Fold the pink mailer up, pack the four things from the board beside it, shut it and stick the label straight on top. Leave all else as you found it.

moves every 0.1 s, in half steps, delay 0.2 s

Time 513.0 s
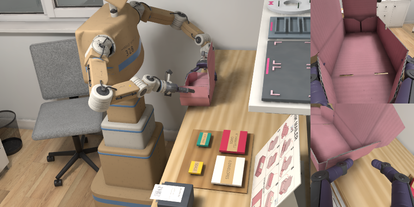C532 R515756680582546535553463424035t500474646i500526647e422715615 L536777747474530408404500527126t500582641i500422643e513725843

R547530536519554507500
R537544525526564510500e569578578
R528554516532568511500t500498501e570558581
R517558506533562509500e577520571
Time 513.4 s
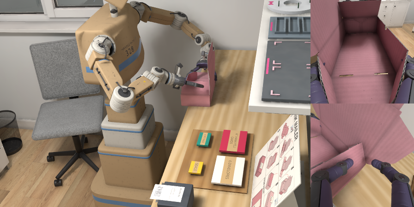C532 R529757693587546518535469412034t500475645i500526647e441726625 L536777747474530408404500527126t500582641i500422643e513725843

R510558498530554506500e577492557
R505550494523542502500
R500542496516530503500
R496526498510516503500
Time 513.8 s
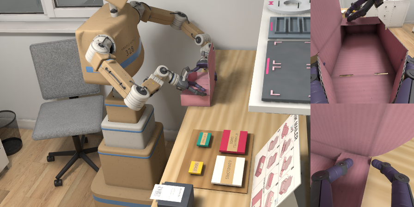C532 R534768694586551492496492400036t500474646i500526647e456732639 L536777747474530408404500527126t500582641i500422643e513725843

R496512500
R496502500
hold
Ri500497499
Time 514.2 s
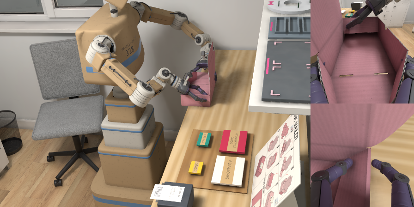C532 R534774694584553485482500402036t500473646i500526647e459732644 L536777747474530408404500527126t500582641i500422643e513725843

R496500498i500494500
R495504496500502500500t500501500
R495506491i500495500
R495506491i500494500
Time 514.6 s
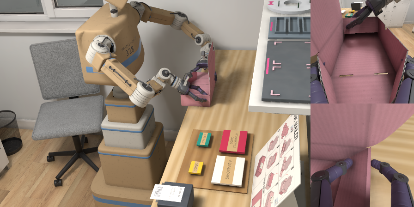C532 R534775693583553485482500402033t500473646i500522647e459732644 L536777747474530408404500527126t500582641i500422643e513725843

R495506491i500494500
R495506491500502500500i500495500
R497506492i500494500
R497506492i500494500
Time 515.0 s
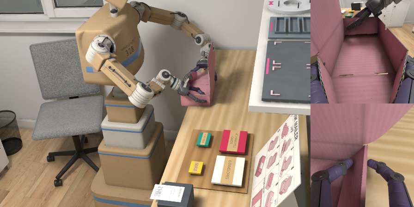C532 R534776692583553484481500402026t500473646i500516647e459733643 L536777747474530408404500527126t500582641i500422643e513725843

R496504494i500494500
R495506497i500494500e496510505
Ri500494500e498510508
Rt500505499i500495498
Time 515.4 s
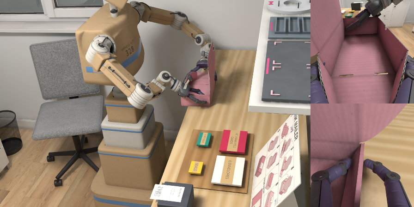C532 R534778690583553484481500402020t500473646i500510647e457734643 L536777747474530408404500527126t500582641i500422643e513725843

Rt500512497i500487493
R497498501t500518494i500478487
Rt500517494i500477486
R496496503t500509496i500480488
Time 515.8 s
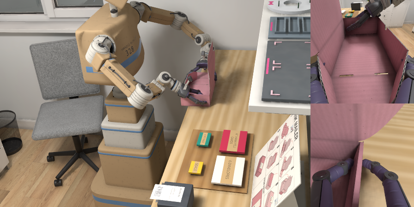C532 R534779690583553483480500402010t500479645i500505646e457734643 L536777747474530408404500527126t500582641i500422643e513725843

Rt500508496i500480487
Rt500510495i500477485
hold
Rt500513495i500475485
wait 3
Lt500492504i500512505
R497498505t500512496i500479487 L498498499t500496502i500505502
Rt500510496i500480488 Lt500501500i500499500
R496498505i500481489 Lt500502498i500497498
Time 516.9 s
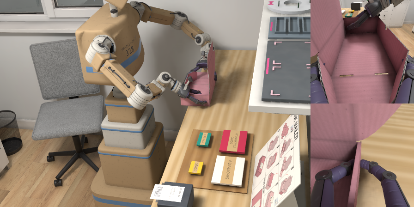C532 R534779690583553483480500402001t500484644i500501644e457734643 L537777747474530408404500527126t500583641i500422643e513725844

R496498503t500509496 L497496501t500504497i500496497
R496500503t500509497i500482490 L498496508t500510491i500487491
Rt500506498i500486492 L505500536508498497500t500511491i500487492
Rt500505498i500489494 L512502563516498494500t500506495
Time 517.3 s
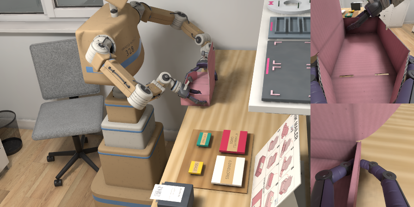C532 R534779690583553484481500402001t500483644i500501644e457734643 L537777747474530408404500527126t500587638i500418641e512725844

R496502503t500507498i500487493 L515504579521496494500t500501500i500497498
Rt500508497i500485492 L513504575521496494500
Rt500509497i500484491 L507502550
R496502500t500510497i500482491 Lt500499501i500499500
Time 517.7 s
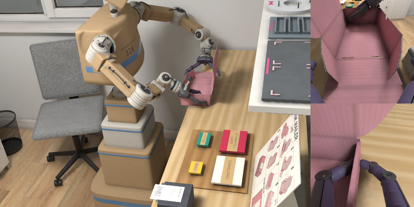C532 R534779690583553484481500402001t500483644i500501644e457735643 L539778760477540411403500525126t500595632i500407634e511721850

hold
Ri500483491
Rt500509497i500485492 Lt500493505i500506504
R497508501t500508497i500487493 Lt500487509i500511507
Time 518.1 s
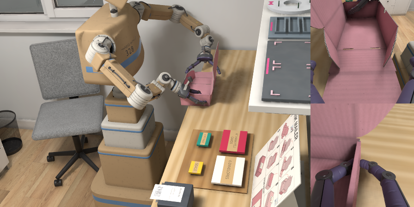C532 R534779690583553484481500402001t500483644i500500645e457735643 L540779765478544413403500525126t500594633i500407634e511718854

R497514501t500507498i500488494 L497496496503500499500t500488509i500510507
R496518500t500506498i500490495 Lt500489507i500513508
R496522500t500505498e494518513 L497496496t500490505i500512507
R496520500i500491495e491522514 L497496496t500490503i500513505
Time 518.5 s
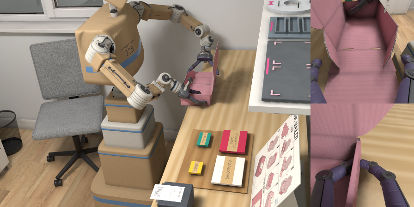C532 R534780690583553484481501402001t500483645i500501645e457735643 L540779765478545413403500525126t500582642i500416641e511718853

R496520500e491522514 L495496496503500499500i500512502
R496522500i500492496e497516512 Lt500496500i500512501
R496522498i500490496e501510512 L497496496t500497500i500512500e507492495
R498520499t500505499 Lt500494500i500512500
